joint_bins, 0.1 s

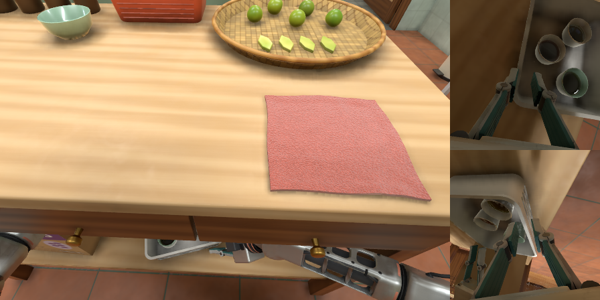R joints 79 22 -76 88 59 -47 -39, 580 46 326, 15 60 -78, -90 -24 -36, 24. L joints 75 25 -23 58 -138 88 -101, 726 277 329, 8 -55 -83, -95 -28 10, 24. Torso joints 19. Camera 357 3 1055, 64 3 -77, 4 -100 0

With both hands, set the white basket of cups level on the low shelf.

125 128 128 132 123 126 133 43 117 132 133 142 127 130 131 43 128
